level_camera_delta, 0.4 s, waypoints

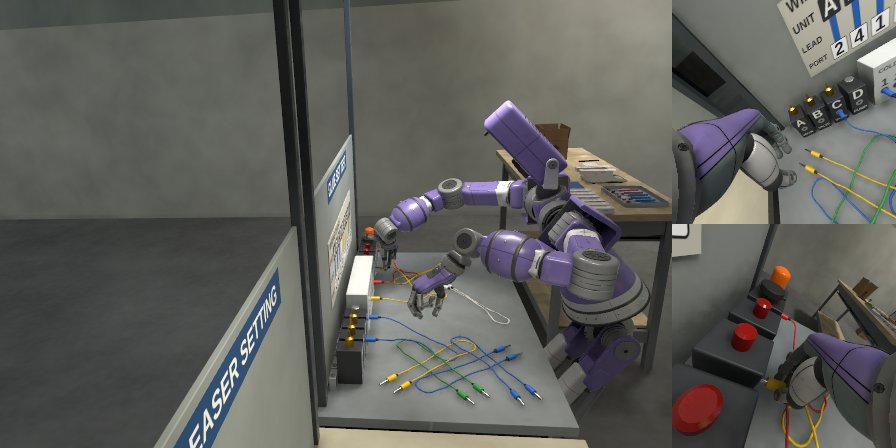R 160 839 1931, -6 100 1, 29 1 96, 8, tips 14 35 124, 24 58 126, 6 58 125, -10 42 56. L 210 675 1233, -1 100 0, 100 1 5, 26, tips 15 -26 124, 23 -67 126, 6 -67 125, -10 -41 66. Base. Camera 899, -2 32 95, 100 5 0

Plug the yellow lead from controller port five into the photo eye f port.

R493500501500500501492t503516495i498490497m500495498r500500500 L500500500500500500501t500500500i500500500m500500500r500500499 B500500500
